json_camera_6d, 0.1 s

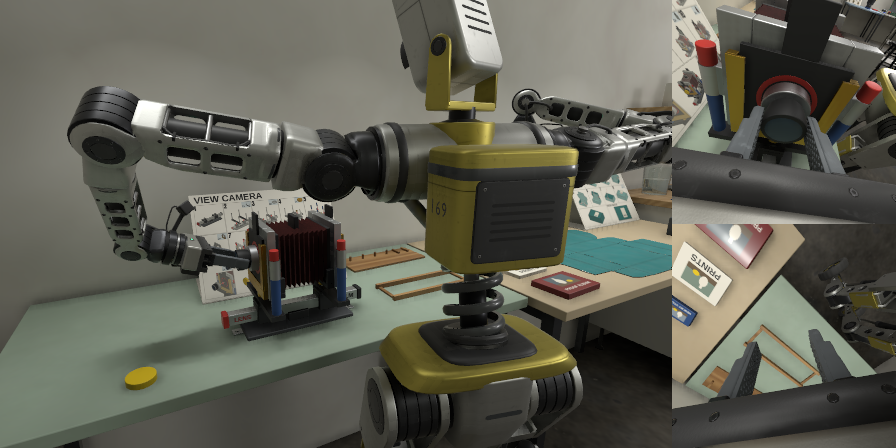R 460 -89 981, 1 97 25, -12 25 -96, 54. L -209 78 839, 85 21 49, 44 21 -87, 45. Base. Camera 450, -1 -97 -24
{"right": {"position": [0.460, -0.089, 0.981], "rotation": [0.992, 0.022, -0.122, -0.124, 0.245, -0.962], "gripper": 0.054}, "left": {"position": [-0.209, 0.078, 0.839], "rotation": [0.289, -0.954, -0.085, 0.445, 0.212, -0.870], "gripper": 0.045}, "base": [0.000, 0.000, 0.000]}

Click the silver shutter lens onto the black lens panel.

{"right": {"position": [0.461, -0.088, 0.983], "rotation": [0.992, 0.024, -0.122, -0.124, 0.242, -0.962], "gripper": 0.054}, "left": {"position": [-0.199, 0.079, 0.845], "rotation": [0.283, -0.955, -0.087, 0.444, 0.211, -0.871], "gripper": 0.035}, "base": [0.000, 0.000, 0.000]}
